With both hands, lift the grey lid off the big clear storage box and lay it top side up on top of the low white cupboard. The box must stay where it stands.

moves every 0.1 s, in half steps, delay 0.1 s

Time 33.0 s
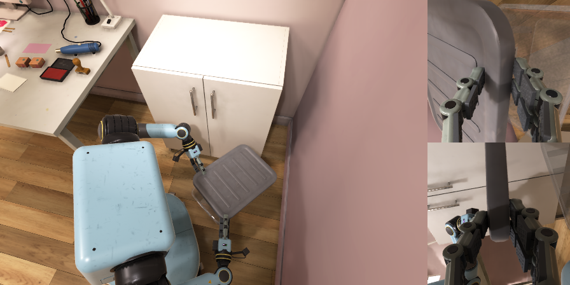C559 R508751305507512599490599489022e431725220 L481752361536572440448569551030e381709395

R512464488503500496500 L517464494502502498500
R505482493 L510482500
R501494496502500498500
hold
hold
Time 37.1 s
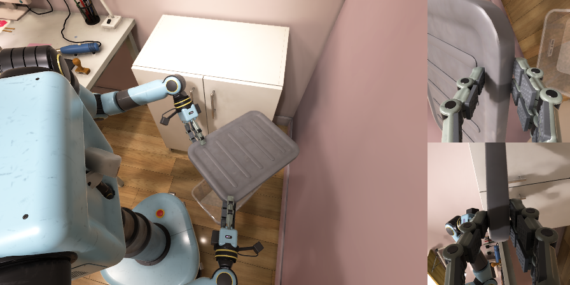C559 R510679304509511599491599490022e431663219 L484680359536572440450569552029e386654382

hold
hold
R507484491502496498500 L503484494502496500500
R519468485502492498500 L505470483502492500500
R532448478502486498500 L510448471502488500500
R543432480502482498500 L515432466500484500500
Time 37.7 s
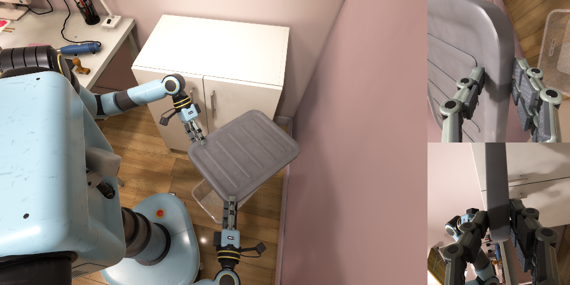C559 R513675302506511599491599490022e437663215 L484676356538572441448569550029e387656381

R554418490500480498500 L521420471500480500500
R558414505500478498500 L525416482500480500500
R559416525502478498500 L528416500500480500500
R558424543502480498500 L530424519500480500500
R555434563502482498500 L530434539500482498500
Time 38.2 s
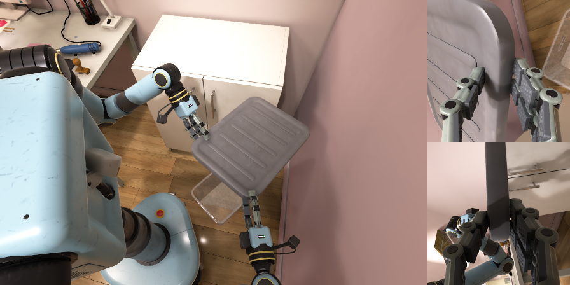C559 R528654303488511599493599488022e465662220 L490655352548571449440569540029e397656382

R549444578502484498500 L530444557502484498500
R543456589504486499500 L528456571502486498500
R538468597504488499500 L524468579502488498500
R533478600502490498500 L523476586502490498500
R529486603502492498500 L521484590502492500500
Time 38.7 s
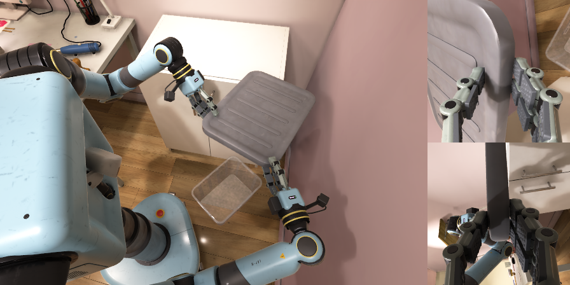C559 R541642325476511596495599487022e483655246 L497643369554571455436569532029e397640405

R525496605502492498500 L520494594502492500500
R522502607502494498500 L518502596
R518512606502496498500 L516510597502494498500
R515518601502496498500 L514516593
R511524587 L512522581504494501500
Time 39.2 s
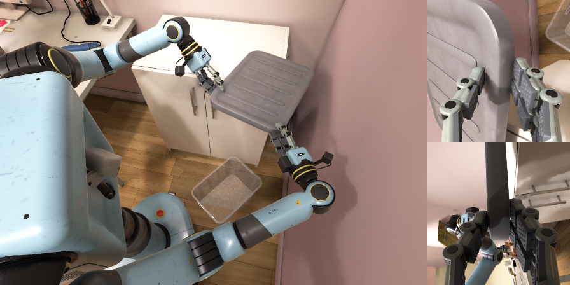C559 R548642353471511595496599487022e493641266 L502644395556571457435570530029e395628415

R507528572 L510526566
R504532555 L507530550
R502532541 L504532537502496500500
R498532524 L503532523
R498530514 L502528510
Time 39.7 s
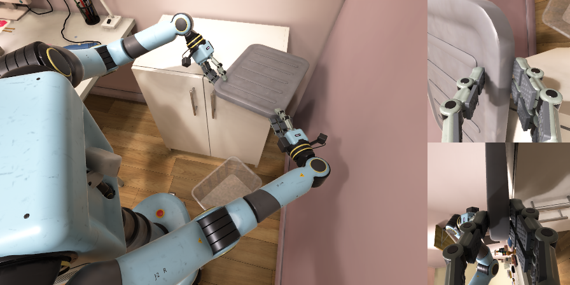C559 R550650369470511595496599488022e501630273 L504651410556571457435570529029e398630414

R497518506 L499516504
hold
hold
hold
R498504502500500502535
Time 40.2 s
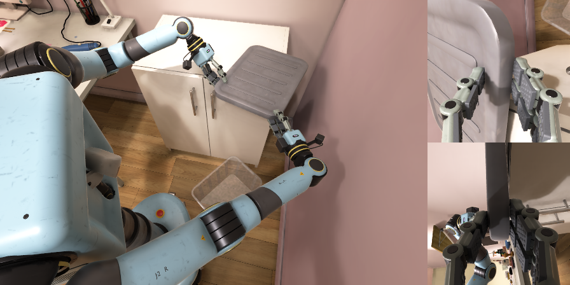C559 R550653369470510595497599489022e502628273 L504654411557571458435570530029e397630414

hold
hold
R498500500498500500500
L498500498
hold
